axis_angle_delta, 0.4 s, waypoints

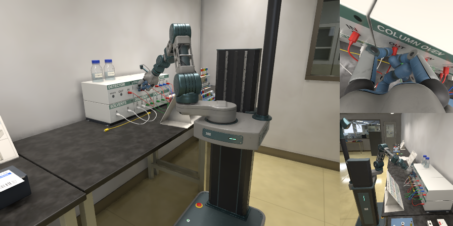R -107 -618 989, -2 -68 -73, -92 30 -26, 0, tips 0 -26 159, 3 0 151, 0 -13 138, 23 0 98. Base. Camera 1010 326 1250, -80 -52 -29, -54 84 -2

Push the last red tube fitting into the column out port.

position: 0.0 0.2 0.0; rotation: -0.09 0.07 0.99 0.6; gripper: 1.3; thumb: 0.0 -1.1 -0.4; index: -1.4 0.0 -1.0; middle: 0.0 0.8 0.7; ring: 0.0 0.0 0.0
base: -0.1 0.0 0.0
